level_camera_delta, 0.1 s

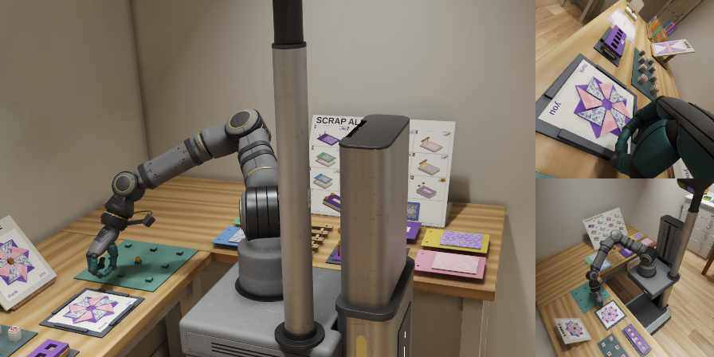R -413 691 1314, 0 100 0, -66 0 -75, 0, tips 15 33 90, 16 42 91, 6 36 60. Base. Camera 734, -2 34 94, 100 5 0

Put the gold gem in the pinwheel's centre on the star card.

R501489504500497500500t499495501i499507500m500500501 B500500500
